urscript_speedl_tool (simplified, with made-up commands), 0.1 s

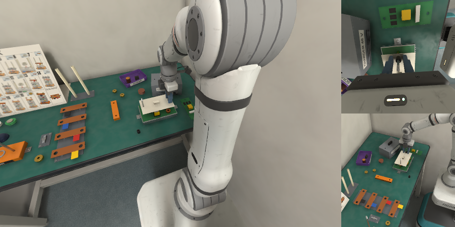R -8 475 497, 0 100 1, 34 0 -94, 27. Camera 554, 0 77 64, 100 0 0

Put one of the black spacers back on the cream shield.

speedl(in_tool([0.000, -0.001, -0.067, 0.00, 0.00, 0.00]), a=5)
rq_move(193)
